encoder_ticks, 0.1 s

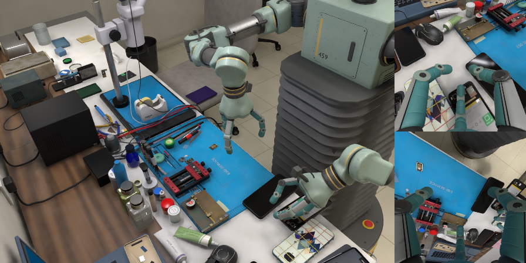R joints 80 18 -72 101 132 -128 39, 461 -23 152, -4 7 -100, 4 100 7, 115, tips 0 -65 146, 57 33 146, -57 33 147. L joints 19 47 -27 128 -161 77 -64, 498 198 62, 64 -40 -65, -17 -91 38, 44, tips 0 27 147, 23 -13 147, -32 -17 149. Torso joints 293. Camera 963 594 844, -39 -66 -64, -83 55 -7
2961,2251,1225,3199,3544,595,2493,115,0,-65,146,57,33,146,-57,33,147,2262,2580,1737,3507,216,2920,1321,44,0,27,147,23,-13,147,-32,-17,149,293

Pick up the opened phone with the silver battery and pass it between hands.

2960,2251,1225,3198,3543,595,2492,114,0,-65,146,57,33,146,-57,33,147,2094,2574,1842,3536,241,2708,1332,39,0,27,147,23,-13,147,-24,-13,147,293
